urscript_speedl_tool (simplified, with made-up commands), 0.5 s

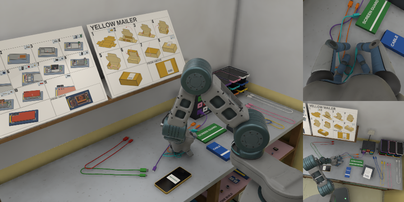R 142 824 1114, 25 72 65, 48 49 -72, 34, tips 0 -26 157, 25 0 157, 0 27 158, -27 0 158. Base. Camera 854, -1 47 88, 100 1 0

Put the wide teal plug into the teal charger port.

speedl(in_tool([0.003, -0.002, -0.075, 0.00, 0.00, 0.00]), a=5)
rq_move(203)
set_thumb([0.000, 0.000, 0.000])
set_index([0.000, 0.000, 0.000])
set_middle([0.000, -0.011, -0.004])
set_ring([0.008, 0.000, -0.003])
set_base([0.000, 0.000, 0.000])
